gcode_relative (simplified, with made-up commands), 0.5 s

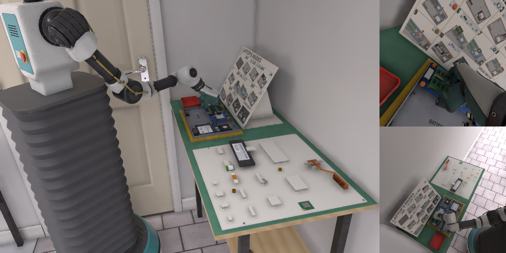R 602 -243 25, 1 0 -100, 84 -55 1, 8, tips 17 29 106, 18 61 107, 6 44 73, -10 40 65, -21 39 59. Base. Camera -422 -1163 642, 61 65 -46, 70 -71 -7

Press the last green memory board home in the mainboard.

G91 G1 X-0.5 Y0.2 Z-14.3 A0.0 B0.0 C0.0 S3.4
M100 (thumb) -0.1 4.6 -0.4
M100 (index) 0.4 -1.0 -0.1
M100 (little) 0.0 -0.1 0.1
